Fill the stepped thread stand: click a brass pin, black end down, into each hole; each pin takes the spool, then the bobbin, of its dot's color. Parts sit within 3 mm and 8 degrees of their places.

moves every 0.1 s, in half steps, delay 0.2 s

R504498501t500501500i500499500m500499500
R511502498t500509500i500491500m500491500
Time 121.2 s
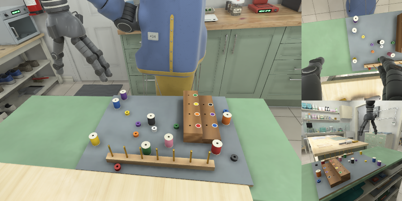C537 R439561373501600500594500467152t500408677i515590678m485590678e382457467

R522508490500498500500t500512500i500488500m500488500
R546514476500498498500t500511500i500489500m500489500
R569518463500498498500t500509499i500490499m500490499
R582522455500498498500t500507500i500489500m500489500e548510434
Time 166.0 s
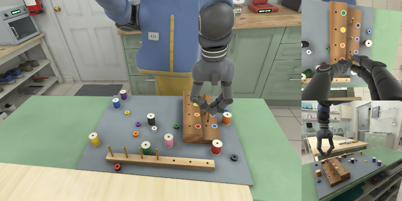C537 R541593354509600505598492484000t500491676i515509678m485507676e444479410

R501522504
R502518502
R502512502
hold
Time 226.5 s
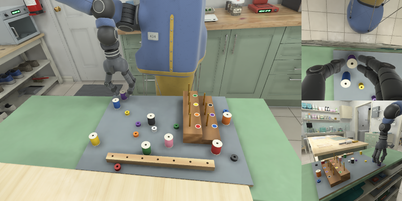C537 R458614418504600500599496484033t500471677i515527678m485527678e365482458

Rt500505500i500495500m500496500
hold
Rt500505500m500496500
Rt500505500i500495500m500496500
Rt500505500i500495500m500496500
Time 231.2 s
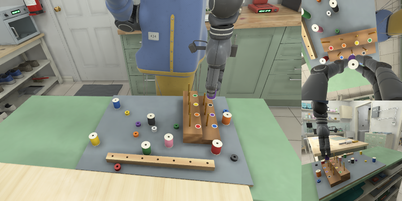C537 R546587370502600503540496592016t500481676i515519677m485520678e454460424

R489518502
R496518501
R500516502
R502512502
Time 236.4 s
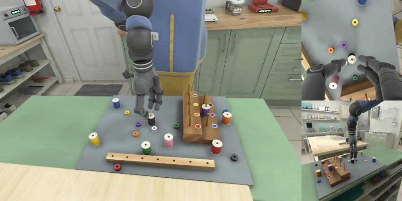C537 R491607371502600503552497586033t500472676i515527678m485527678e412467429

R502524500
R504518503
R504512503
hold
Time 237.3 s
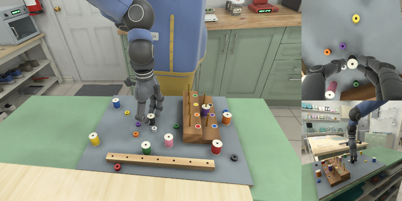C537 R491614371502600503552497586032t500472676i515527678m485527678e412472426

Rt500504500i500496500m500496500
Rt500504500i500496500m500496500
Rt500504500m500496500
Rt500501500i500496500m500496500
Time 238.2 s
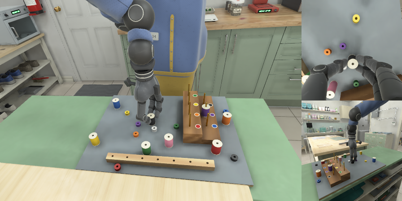C537 R490614371502600503552497586017t500480676i515520678m485520678e412472426

R502488500
R504482503t500515494
R509462504e503480515
R521436506e511466525
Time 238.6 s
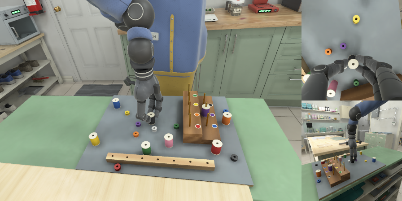C537 R491612371502600503552497586016t500481676i515520677m485519677e412471427

R545422511e524462523
R572428518e540466512
R589440522e553472502
R597448526e560478498
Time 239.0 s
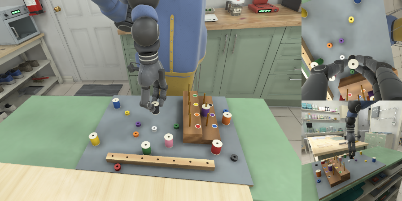C537 R500597373502600502552497586016t500481676i515520677m485519677e418462432

R599450526e560480498
R599450526e560482496
R599460526e563488492
R599474526e564494488
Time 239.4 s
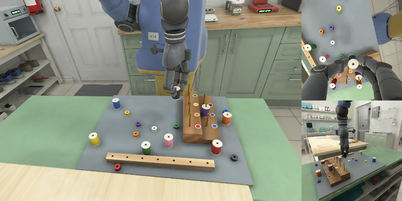C537 R521586378501600502552497586016t500481676i515520677m485519677e432457432

R595486523e564502484
R587494522e558506483
R571500520e546508483
R546506513e529508485
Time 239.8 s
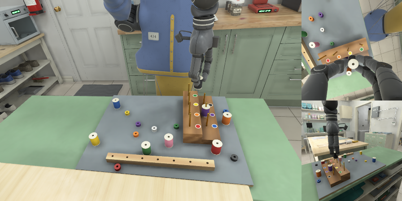C537 R542582383501600503551497586016t500481676i515520677m485519677e447456429

R525510507
R509514504
R504514503
R502508502
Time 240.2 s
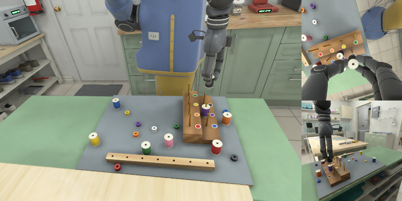C537 R548585385501600503552497586016t500481676i515520677m485519677e452457427

R502502502
hold
hold
hold
hold
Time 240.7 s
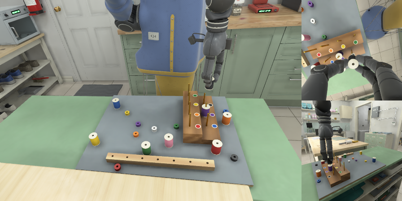C537 R548586385502600503551497586016t500481676i515520677m485519677e452458426

hold
R493506505502500500500
R484514507504500499500
R487520505504500499500
R491520504504500499500
R497518504
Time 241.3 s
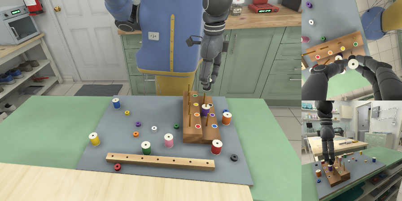C537 R546589386502600505551494586016t500481676i515520677m485519677e449460424

R500514502
R502512500
R502508500
R502504500
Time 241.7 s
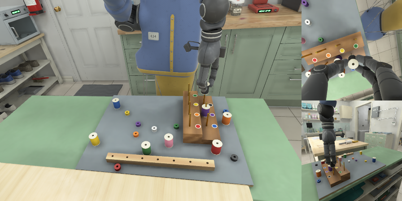C537 R545593386503600506551493586016t500481676i515520677m485519677e449462422

hold
hold
hold
R502510502
R502524502
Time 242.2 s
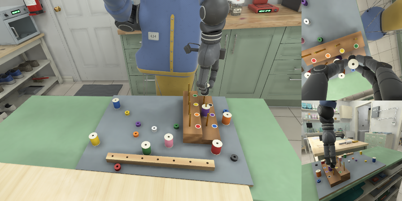C537 R545594386503600506551493585016t500481676i515520677m485519677e449463422

R502540500e509520484
R502548500
R504544503
R502536502
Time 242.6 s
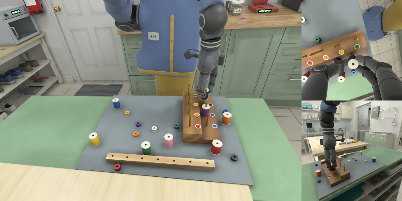C537 R545602386503600506551493585016t500481676i515520677m485519677e450467419

R502524502
R502512502
hold
hold
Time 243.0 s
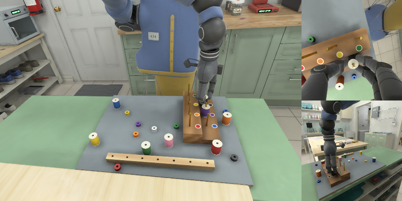C537 R545608386503600506551493585016t500481676i515520677m485519677e451470416

Rt500511496i500489497m500490497
R502494500t500504499i500496499m500497499
Rt500499500i500501500m500501500
R502494502t500498500i500502500m500502500
R502488502t500497500i500503500m500503500
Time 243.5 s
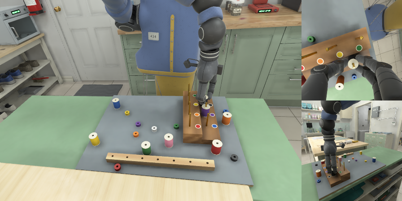C537 R545607386503600506551493585018t500480676i515521678m485520678e451470416

R502480502t500496500i500504500m500504500
R502466502t500494500i500506500m500506500
R498454502i500504500m500504500e496474522
R487442504
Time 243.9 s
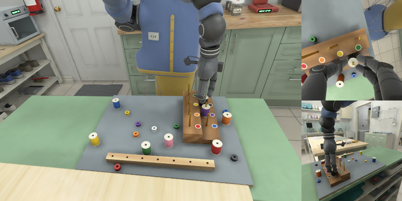C537 R545603386503600506551493585027t500475676i515525678m485524678e450468418

R472436507
R443446511500498502500t500499500
R418458514500498502500e428470543
R405476516500498500500e418478543
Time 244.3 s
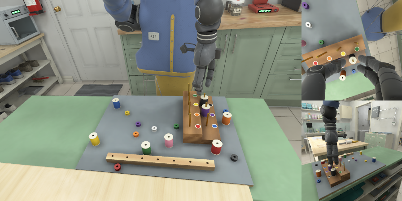C537 R538591387502600506551494586032t500472676i515527678m485526678e442460426

R401490515
R401502515500498502500
R401508517e420500535
R403512517500498502500e424500536
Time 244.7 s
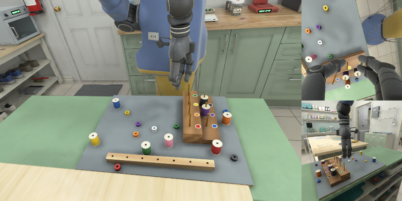C537 R516588391503600505550494587033t500472676i515527678m485526678e423457435

R401514517500498502500e424504536
R401516517500498502500e425508536
R401518517500498502500e425512538
R403518515e427514540
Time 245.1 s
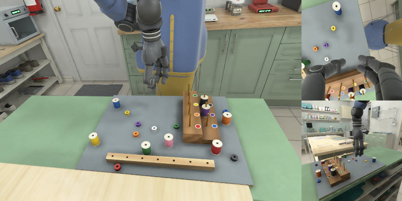C537 R494592394503600504548495587033t500472676i515527678m485526678e405458444

R403520517500498502500e428514543
R402520519e430516545
R403520515498498502500e432518545
R409520515
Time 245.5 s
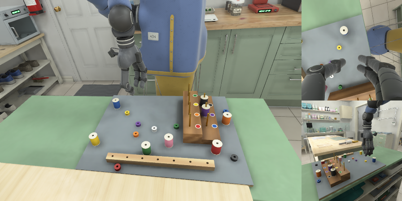C537 R471597398503600504547495588033t500472676i515527678m485526678e389461454

R420518513499498504500
R443518511
R468518508
R487518504e490510500
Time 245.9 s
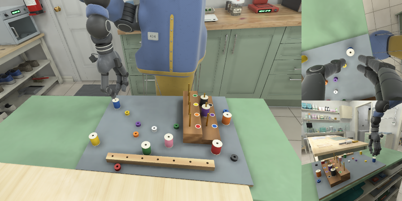C537 R453602401502600503546496589033t500472676i515527678m485526678e376466462

R498516502e497508493
R502510500e498506491
R504506501e495504495
hold
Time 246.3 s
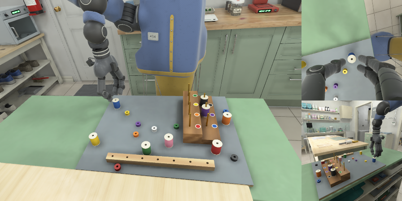C537 R451605402502600503546496589033t500472676i515527678m485526678e376467461

hold
hold
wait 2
R502512500498498500500
R502524500
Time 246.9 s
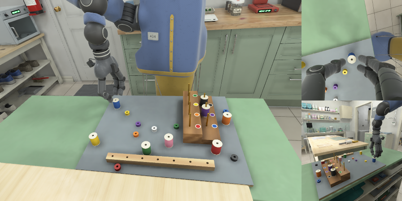C537 R451606402502600503546497589033t500472676i515527678m485526678e376467461

R502528500
R502524500
R502518502
R502510502e485524491
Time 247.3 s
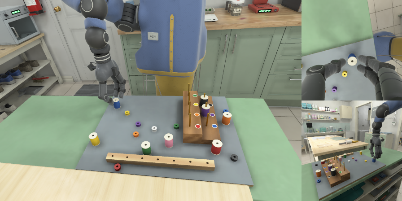C537 R451611401502600503545497589033t500472676i515527678m485526678e375471457

R504504501e485522493
hold
hold
hold
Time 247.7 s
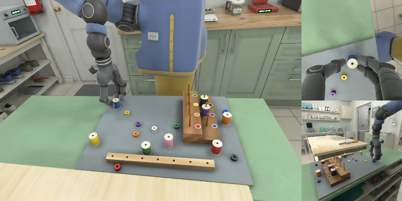C537 R451614401502600502545497589033t500472676i515527678m485526678e373474456

R502498502t500504500i500495500m500496500
hold
Rt500504500m500496500
Rt500504500i500495500m500496500
Rt500504500i500495500m500496500
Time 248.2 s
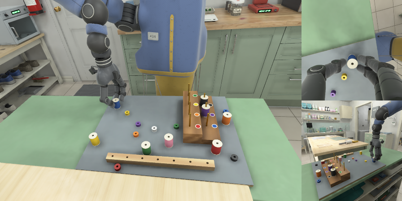C537 R451614401502600502545497589026t500475676i515523678m485523678e373474456

Rt500504500i500495500m500496500
Rt500499500i500501500m500496500
Rt500506498i500495498m500496499
Rt500513495i500490496m500492497
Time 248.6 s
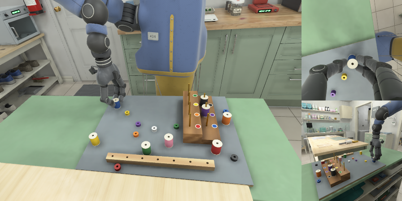C537 R451614401502600502545497589022t500477677i515521679m485520678e373474456

Rt500516494i500487496m500491496
R502496500t500512496i500490497m500493497
R502492500m500492497
R502488500i500490497
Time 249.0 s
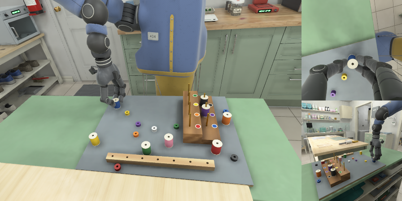C537 R451614401502600502545497589019t500478676i515520678m485519677e373474456

R504482503t500512496
R510476500500498500500
R522472492
R540470482500496500500
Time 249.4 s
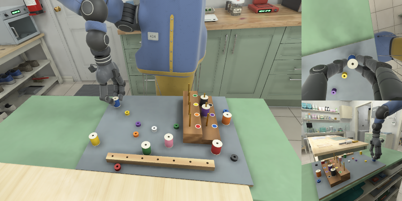C537 R452610401502600502545497589019t500478676i515520678m485519677e373472458

R565468470e552478465
R583466462500496500500e566476454
R590466459500494500500e569482453
R592466459500494500500e568486455
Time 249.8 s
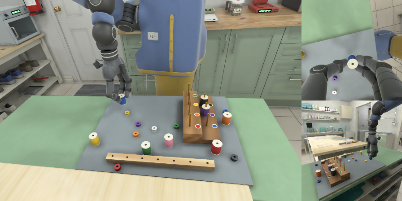C537 R465604395502600502542497591019t500478676i515520678m485519677e384467451

R592466459500494500500e572486455
R590466459500494500500e569488459
R592464459e571490461
R592466459500496498500i500489496e573490464
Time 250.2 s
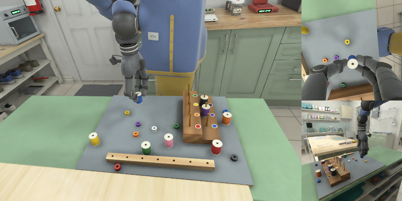C537 R484597385501600503538497592019t500478676i515520678m485519677e402463441

R592466459498494498500
R592468459498494500500
R592468459500496500500
R592470457500496500500e583496472
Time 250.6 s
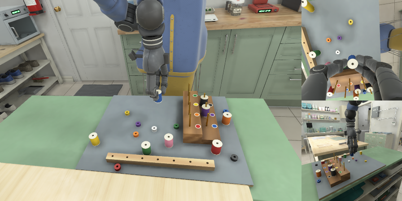C537 R504589375501600503535497594019t500478676i515520678m485519677e419460433

R592474459498494500500e584496476
R594478460498494500500e585502474
R592484459498496500500t500513495i500488496m500491497e585508472
R587490460498496500500t500515494i500487495m500490496e583512474
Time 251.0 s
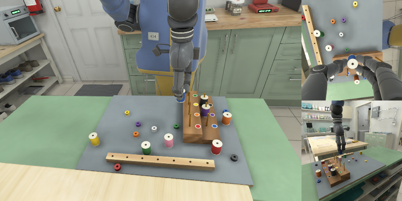C537 R524584366501600503531496595019t500478676i515520678m485519677e439460427

R581496463500494498500t500517494i500486495m500488496e578516477
R565500472500494498500
R544502482498496500500t500515495i500487496m500490497
R524506491t500513495i500488496m500491497
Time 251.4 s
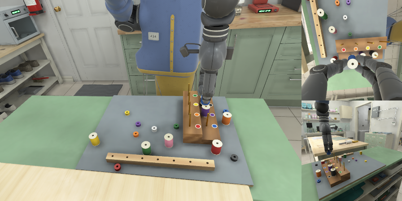C537 R541583357501600504527496596018t500479676i515520678m485519677e456462422

R509512498t500511496i500489497m500492498
R500514500m500492497
R500510502
Ri500489496
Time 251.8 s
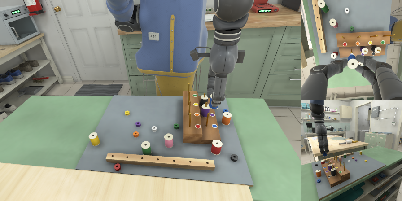C537 R544585355501600503526497596019t500479676i515520678m485519678e459464420

hold
hold
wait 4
R493506503500500502500
R487514505501500504500
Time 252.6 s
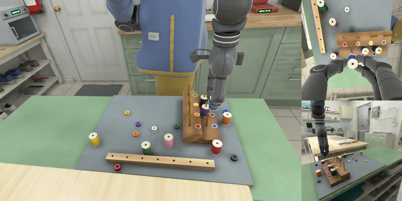C537 R544586356501600503526497596019t500479676i515520678m485519678e459464420

R487518505
R493520503
R498518502
R500514502
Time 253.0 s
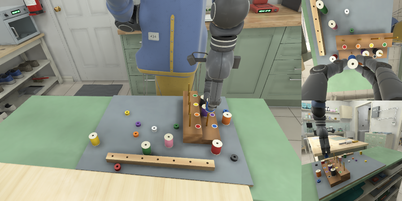C537 R541590356499600504527497596019t500479676i515520678m485519678e458466419

R502510502
R502508502
hold
R500500502
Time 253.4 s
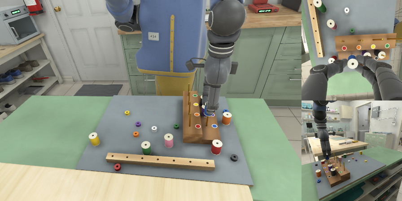C537 R541593356499600504527497596019t500479676i515520678m485519678e458467418

hold
hold
R502510500
R502524500
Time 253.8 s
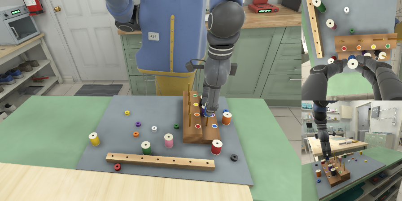C537 R541594356499600504527497596019t500479676i515520678m485519678e458467418

R502540502
R502546502e508524481
R502544502
R502534502t500512495i500488496
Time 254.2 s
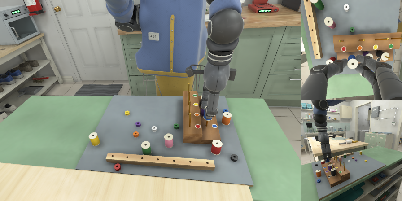C537 R541601356499600504527496596019t500479676i515520678m485519678e459472414

R500524502t500511496i500489496
R500512500
R502504502
R502500502
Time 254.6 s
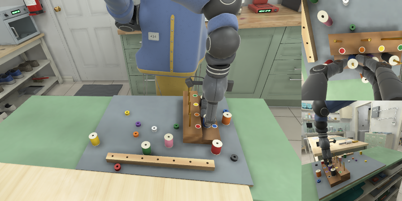C537 R541608356499600504527496596019t500478676i515520678m485519678e459475412

Rt500513495i500488496m500491497
Rt500515494i500486495m500490496
Rt500512495i500489496m500492497
R502496502t500504499i500496499m500497499
R502494502t500499500i500501500m500501500
Rt500498500i500502500m500502500
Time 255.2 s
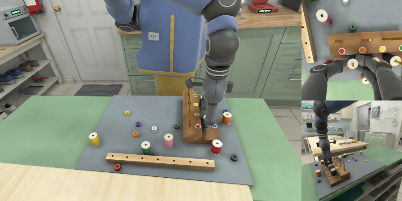C537 R541608356499600504527497596019t500478676i515520678m485519677e458475412

R500494500t500497500i500503500m500504500
R500488500t500496500i500504500m500504500
R502478502t500495500i500506500m500505500
R502464502t500497500i500504500
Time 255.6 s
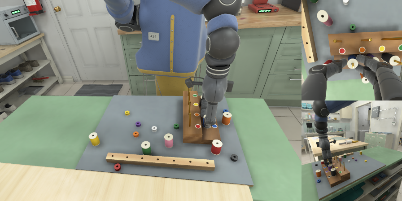C537 R541607356499600504527497596026t500475677i515524678m485523677e458474412

R500452502
R490452498500510500500
R477458491500520500500
R456464483500528500500
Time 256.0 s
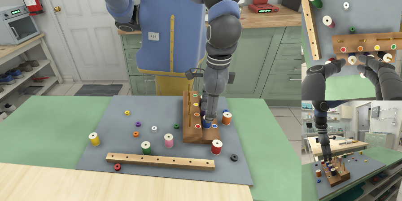C537 R540598356499600504530497595032t500472677i515527678m485526678e457470416

R437466477500534500500e453494509
R427472475500538500500e447496508
R424478475500538500500
R422490472500538500500m500501501
